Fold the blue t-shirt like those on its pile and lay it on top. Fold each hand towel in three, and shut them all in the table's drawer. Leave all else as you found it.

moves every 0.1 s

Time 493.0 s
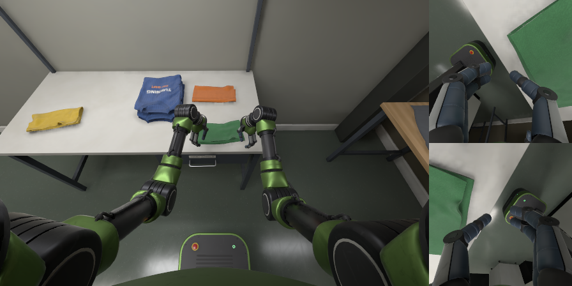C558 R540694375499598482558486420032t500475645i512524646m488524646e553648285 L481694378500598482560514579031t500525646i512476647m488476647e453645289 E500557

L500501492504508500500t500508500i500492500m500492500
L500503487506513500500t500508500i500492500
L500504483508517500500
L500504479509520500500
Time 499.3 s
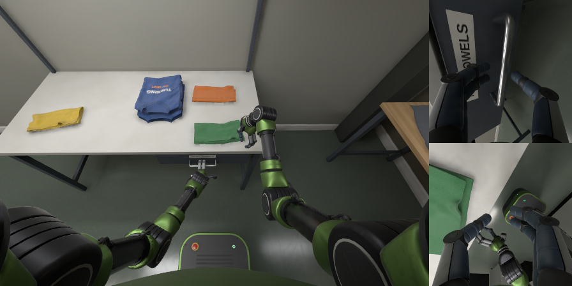C558 R540694376499598483558486420032t500475645i512524646m488524646e553648285 L481744365500550587501587450035t500527646i512474647m488474647e450656258 E500557

hold
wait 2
Lt500495500i500505500m500505500
hold
Lt500495500i500505500m500505500
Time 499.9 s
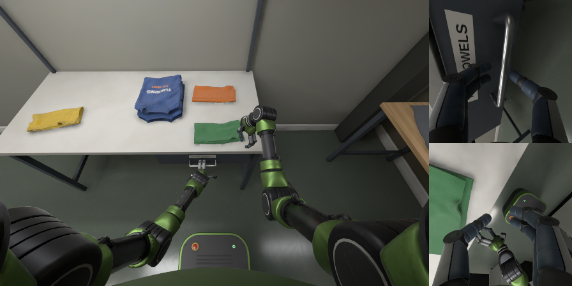C558 R540694376499598483558486420032t500475645i512524646m488524646e553648285 L482744365500550587501587450031t500524646i512476647m488476647e450656259 E500557

Lt500495500i500505500m500505500
Lt500495500i500505500m500505500
Lt500495500i500505500m500506500
Lt500495500i500505500m500506500
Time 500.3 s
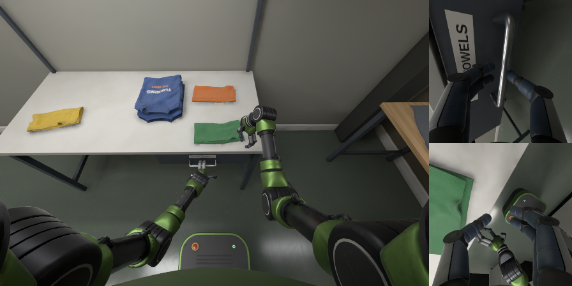C558 R540694376499598483558486420032t500475645i512524646m488524646e553648285 L482744365500550587501587450018t500518646i512483647m488483647e450656259 E500557

Lt500499500i500505500m500506500
Lt500501500i500505500m500506500
Li500505500m500506500
Li500505500m500506500
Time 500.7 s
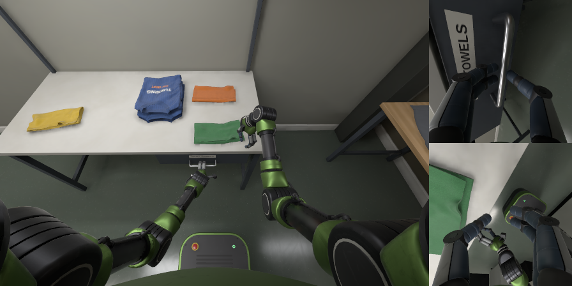C558 R540694376499598483558486420032t500475645i512524646m488524646e553648285 L482744365500550587501587450012t500518646i512489647m488490647e450656259 E500557

Li500505500m500506500
Li500505500
Lt500493497i500504498m500505497
Lt500482492i500511494m500512493
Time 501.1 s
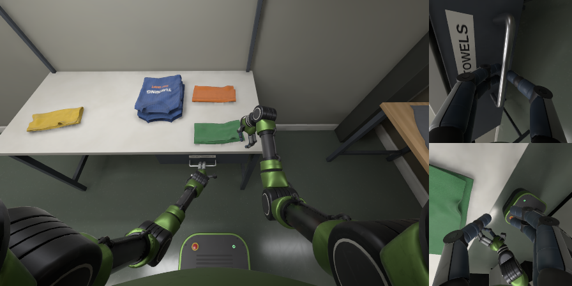C558 R540694376499598483558486420032t500475645i512524646m488524646e553648285 L482744366500550587501587450006t500517645i512493646m488494647e450656259 E500557

Lt500473486i500518489m500520488
Lt500472485i500520489m500522488
Lt500474486i500519490
Lm500520489
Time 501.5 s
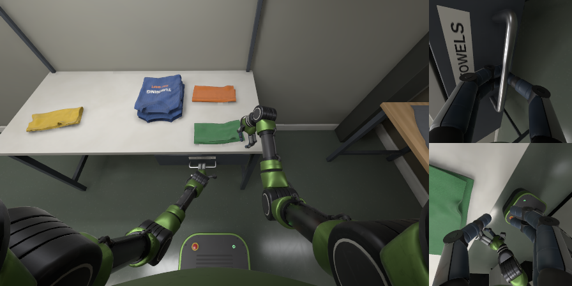C558 R540694375499598482558486420032t500475645i512524646m488524646e553648284 L481745365499550586501586450000t500510642i512503642m488504642e450656259 E500557

Lt500478488i500511494m500512493
Li500510494m500511493
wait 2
L501495495
L501496490
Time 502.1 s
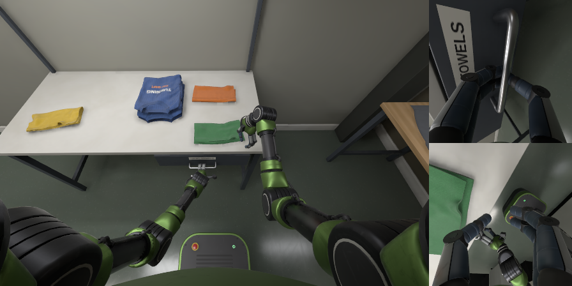C558 R540694375499598482558486420032t500475645i512524646m488524646e553648284 L481745365499550587501587450000t500510642i512503642m488504642e450656258 E500557

L500497483
L500497477m500512493
L500497474
L500497473
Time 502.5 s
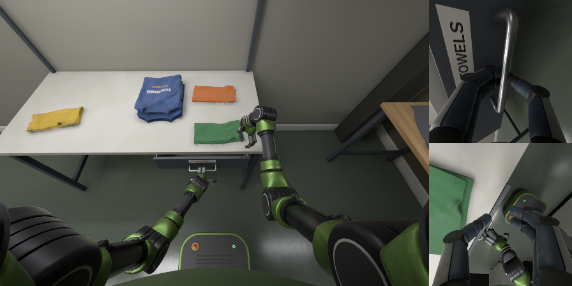C558 R540694375499598482558486420032t500475645i512524646m488524646e553648285 L481745359499550587501587450000t500509642i512503642m488504642e448657253 E500557

L501497473
L501497472
L500497472
L500497472
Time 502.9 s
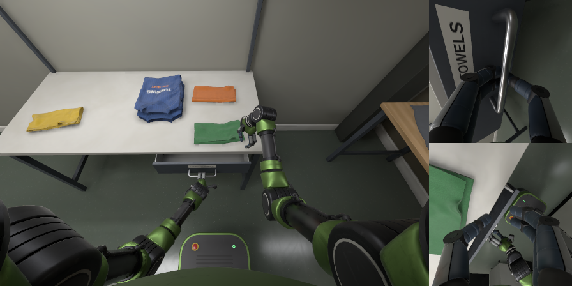C558 R540694375499598482558486420032t500475645i512524646m488524646e553648285 L481745351499550587501587450000t500509642i512503642m488504642e445657247 E500557

L500497472t500479489
L501497472
L500497472i500511494
L500497472
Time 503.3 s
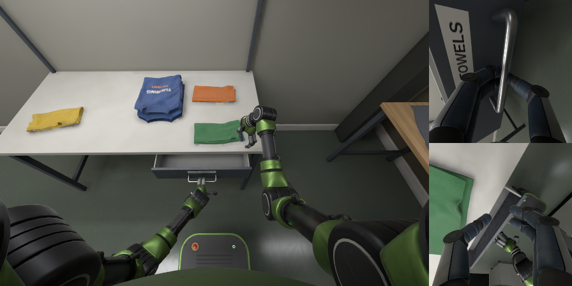C558 R540694375499598482558486420032t500475645i512524646m488524646e553648285 L481746342499550587501587450000t500509642i512503642m488504643e441657241 E500557

L500497476m500513492
L501497481t500479488i500512493
R500499499 L500497488
hold
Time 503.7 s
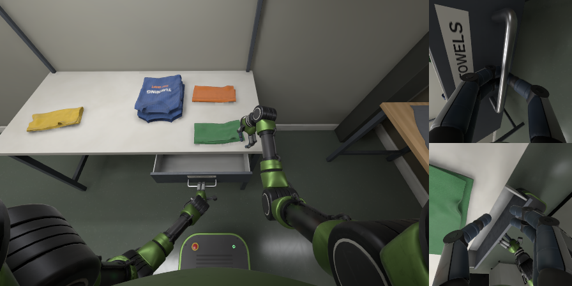C558 R540694376499598482558486420032t500475645i512524646m488524646e553648285 L481746336499550587501587450000t500509642i512503642m488504643e438657237 E500557

hold
hold
L500497493
L500497489
L500497482
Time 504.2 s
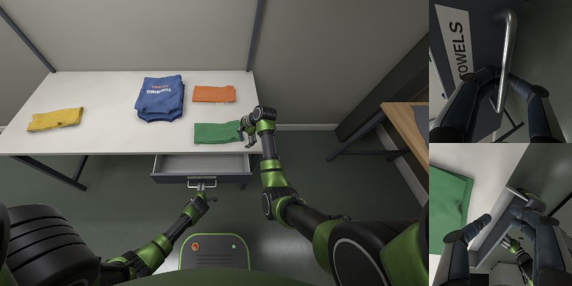C558 R540694376499598482558486420032t500475645i512524646m488524646e553648285 L481746335500550587501587450000t500509642i512503642m488504643e437657236 E500557

L500497477
L500497474
L500497473
L500497473
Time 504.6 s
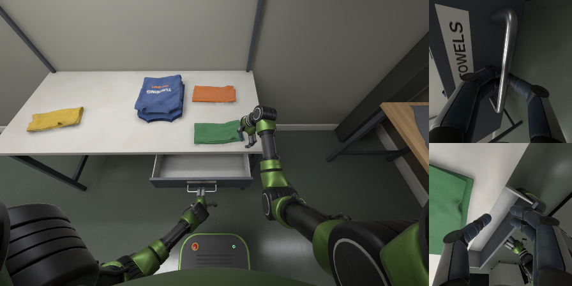C558 R540694376499598482558486420032t500475645i512524646m488524646e553648285 L481746328499550587501587450000t500509642i512503642m488504643e433656233 E500557

L500497473
L500497473
L500497473
L500498473
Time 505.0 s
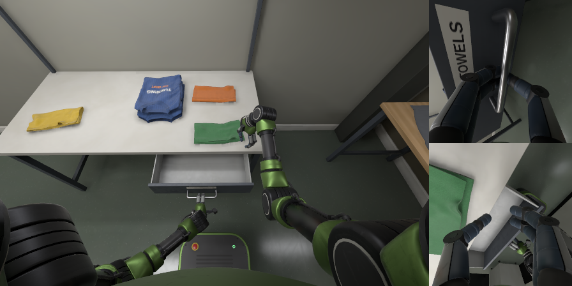C558 R540694376499598482558486420032t500475645i512524646m488524646e553648285 L482746319499550587501587450000t500509642i512503642m488504643e428655231 E500557

L500498473
L500498473
L500498474
L500498477
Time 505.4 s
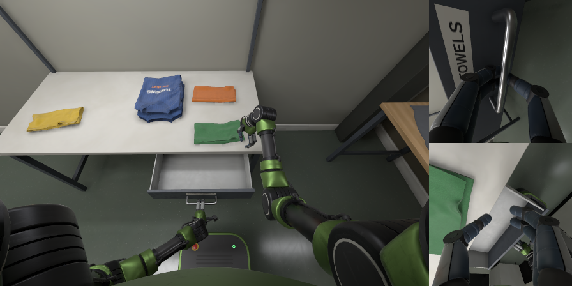C558 R540694376499598482558486420032t500475645i512524646m488524646e553648285 L482746311499550587501587450000t500508642i512503642m488504643e423654231 E500557

L500498481
hold
hold
hold
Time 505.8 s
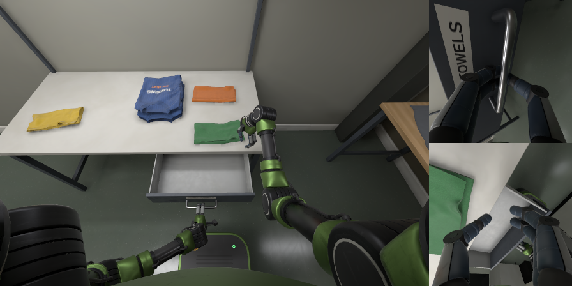C558 R540694376499598482558486420032t500475645i512524646m488524646e553648286 L482746307500550587501587450000t500508642i512503642m488504643e421653232 E500557

hold
Lt500489495i500506497m500507496
Lt500501500i500501500m500501500
Lt500501500i500499500m500499500
Lt500502500i500497500m500497500
Lt500502500i500496500m500496500
